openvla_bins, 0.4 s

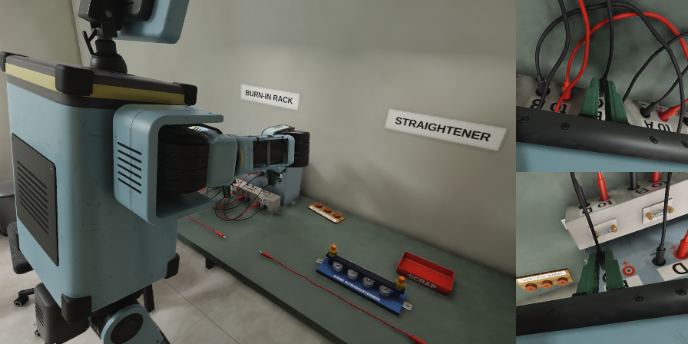R 59 41 1185, 5 74 67, -74 -42 52, 10. L -139 100 1256, 13 77 62, -81 -28 52, 10. Base. Camera 641, 7 -91 -40

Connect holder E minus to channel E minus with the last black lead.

129 128 130 129 123 125 1 126 130 132 128 134 131 0 128 128 128
